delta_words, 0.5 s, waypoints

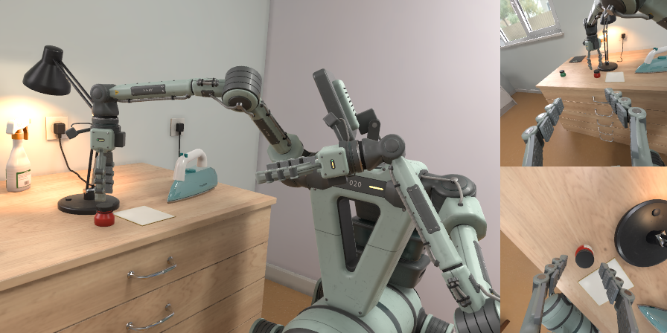R -349 305 1083, 0 100 0, -7 0 100, 64. L 52 183 877, -92 30 26, 27 -1 96, 82. Camera 1197, 1 19 98, 100 -8 0

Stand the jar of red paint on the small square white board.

R right 1 down 32 tipaway 0 close 12 L right 0
